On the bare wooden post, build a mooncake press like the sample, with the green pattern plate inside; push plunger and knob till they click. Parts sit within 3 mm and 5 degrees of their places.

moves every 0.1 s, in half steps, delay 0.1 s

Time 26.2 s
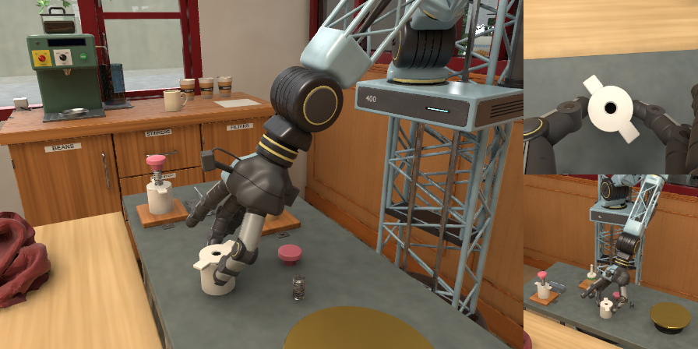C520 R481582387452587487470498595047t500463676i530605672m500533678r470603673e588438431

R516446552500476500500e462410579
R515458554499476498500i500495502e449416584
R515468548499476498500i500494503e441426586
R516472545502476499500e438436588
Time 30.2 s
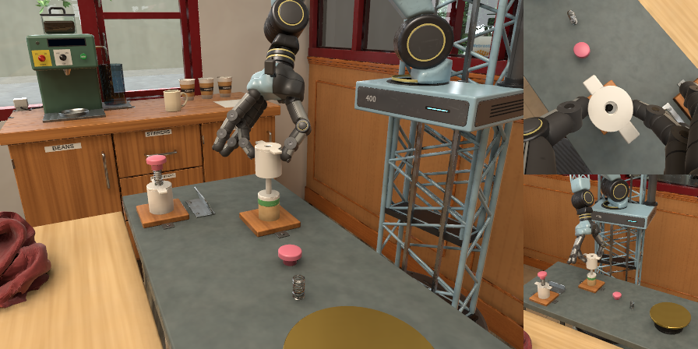C520 R501560444485587452403498526047t500463676i530595676m500533678r470602674e535405537

R503534501
R503516501
hold
hold
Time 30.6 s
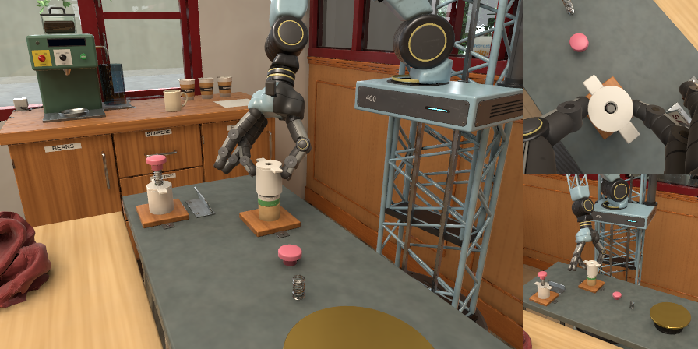C520 R501567444485587452403498526047t500463676i530595676m500533678r470602674e530409536

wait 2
R500500500
R498504501
R499508503
R499510503
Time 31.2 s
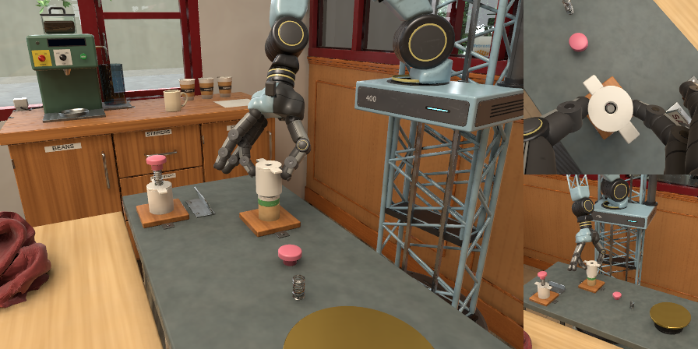C520 R500567444485587452404498526047t500463676i530595676m500533678r470602674e529409536

R500512500
R500512500
R500512500
R500510500
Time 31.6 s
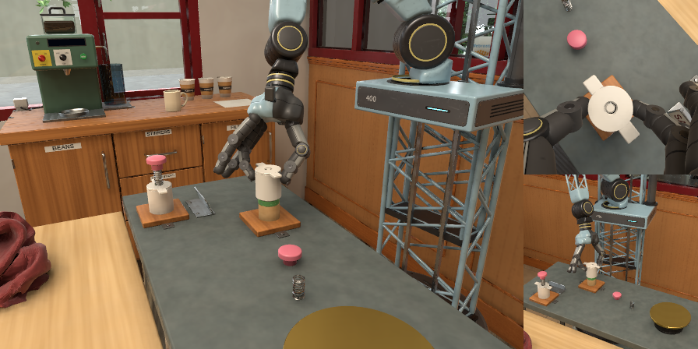C520 R500570445485587452404498526047t500463676i530595676m500533678r470602674e527411536

R502510499
R500510500
R501512502
R500512500
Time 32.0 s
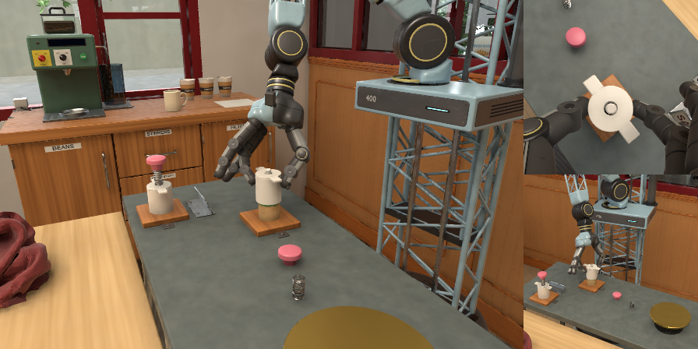C520 R500572445485587452404498526047t500463676i530595676m500533678r470602674e524413535

R500512500
R500510500
R500510500
R500510500
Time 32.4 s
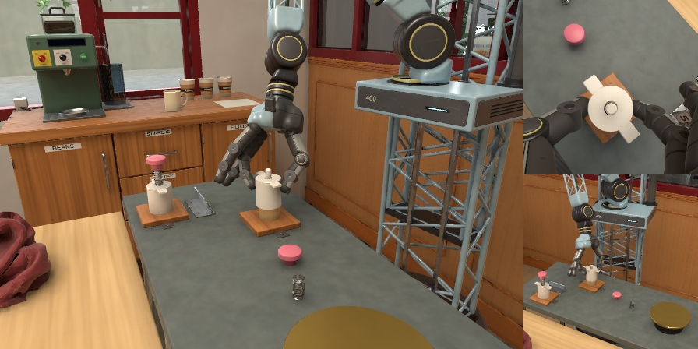C520 R500575445485587452404498526047t500463676i530595676m500533678r470602674e522415535

R500512500
R501512502
R500510500
R500510500
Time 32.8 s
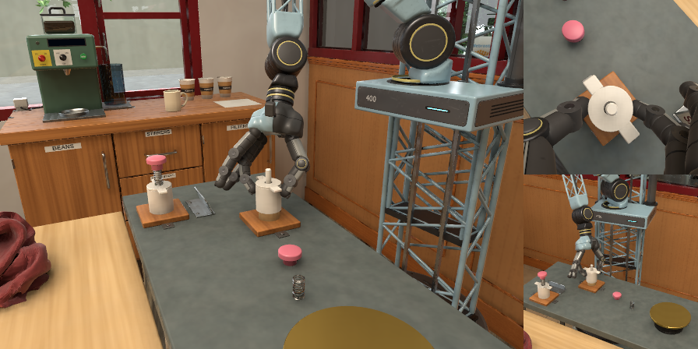C520 R500577445485587452404498526047t500463676i530595676m500533678r470602674e520417535

R500510500
R500512500
R502512499
R502512499
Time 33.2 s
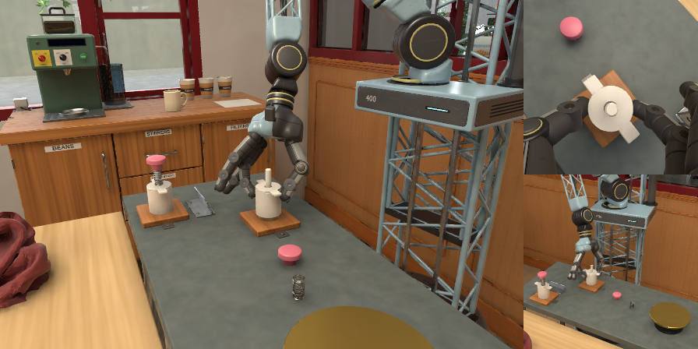C520 R500580445485587452404498526047t500463676i530595676m500533678r470602674e517419535

R500510500
R498510501
R501510502
R501512502
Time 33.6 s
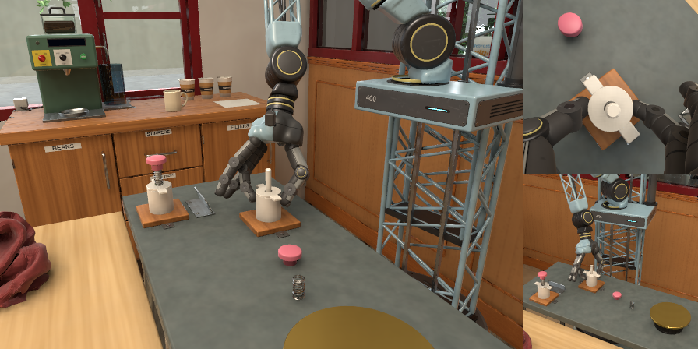C520 R500582444485587452404498526047t500463676i530595676m500533678r470602674e516421534

R500500500
hold
hold
hold
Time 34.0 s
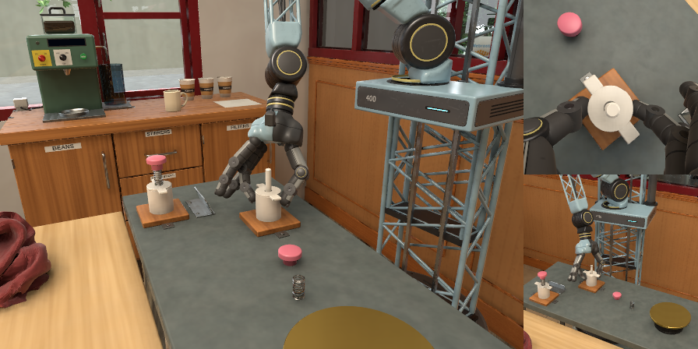C520 R500582445485587452404498526047t500463676i530595676m500533678r470602674e516421534

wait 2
Rt500507499m500489498r500503498
R500502500t500499500m500499500r500501500
Rm500501500
hold
Rt500499500m500501500
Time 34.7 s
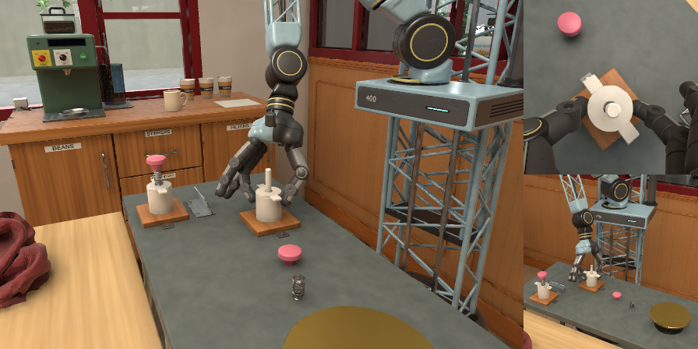C520 R500582445485587452404498526050t500461676i530595676m500534678r470602674e516421534

Ri500502499m500501500
Rt500495500i500507497m500506500r500505497
R500496500t500493500i500517491m500508500r500513491
R500482500t500495500i500518489m500506500r500511493
R502462499t500498500i500514490r500513490
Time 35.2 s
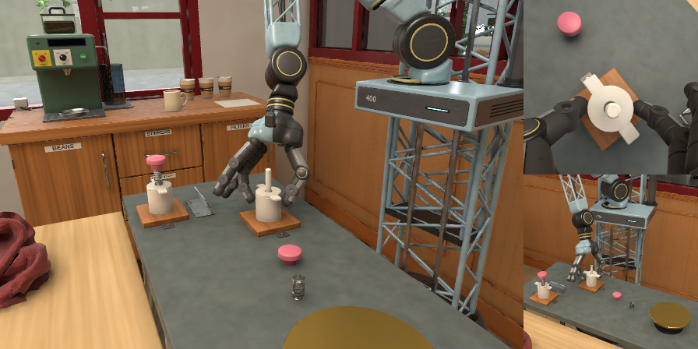C520 R500581445485587452404498526061t500456676i530607670m500541678r470610669e517420535

R502438495i500511491
R504426486i500510492r500507494
R507446455500506500500r500506495
R511476424500510500500i500504497e526482429
